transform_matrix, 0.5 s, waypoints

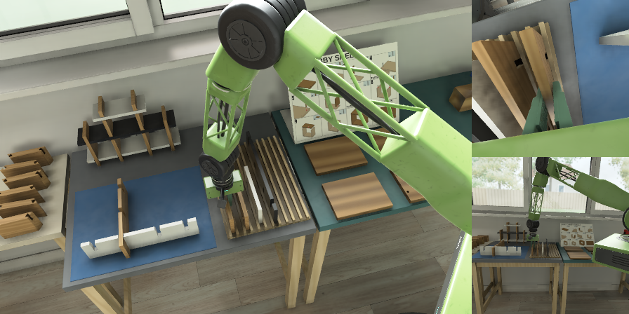R 800 32 46, 0 0 -100, 69 72 0, 11. Base. Camera 340 558 1099, 39 -51 -76, -84 -54 -7
matrix: -0.724 0.690 -0.004 0.800 0.690 0.724 0.000 0.032 0.003 -0.002 -1.000 0.046; gripper: 0.011
base: 0.000 0.000 0.000

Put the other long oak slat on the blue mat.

matrix: -0.724 0.690 -0.004 0.806 0.690 0.724 0.000 0.038 0.003 -0.002 -1.000 0.142; gripper: 0.000
